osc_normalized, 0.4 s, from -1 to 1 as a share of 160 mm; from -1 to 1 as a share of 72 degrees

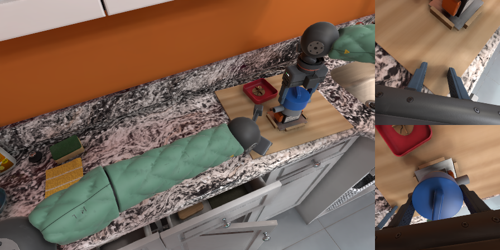R 473 -642 1027, 0 0 -100, -58 -81 0, 85. L 491 -467 937, 0 -58 -82, -100 -1 0, 41. Camera 331 -14 1584, 46 -43 -77, -73 -68 -6

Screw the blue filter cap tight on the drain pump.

[-0.004, 0.008, -0.004, 0.000, 0.000, -0.643, -0.52, 0.001, 0.001, 0.000, 0.000, 0.000, 0.000, 0.26]
